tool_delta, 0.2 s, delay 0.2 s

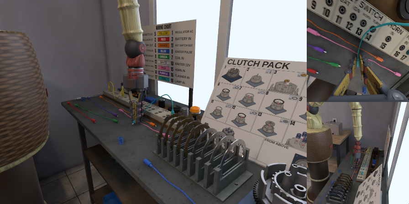R -80 304 725, -3 99 -10, 93 0 -36, 11. Camera 330, -1 31 95, 100 3 0

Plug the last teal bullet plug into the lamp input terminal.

R487508434515505506489
